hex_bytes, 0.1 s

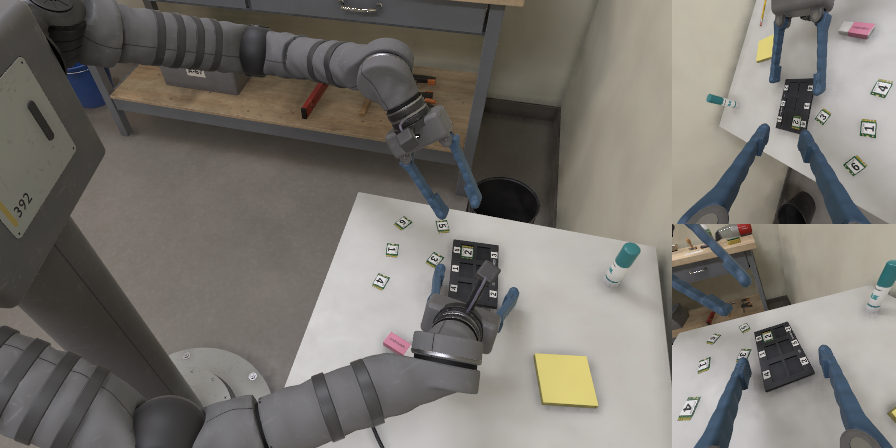R 189 711 452, 36 54 76, 91 0 -42, 105. L 171 643 576, 47 76 -45, -80 58 13, 45. Camera 1592, -4 77 64, 100 5 0

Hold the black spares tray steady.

848802725800800800277800800800800800800A2E
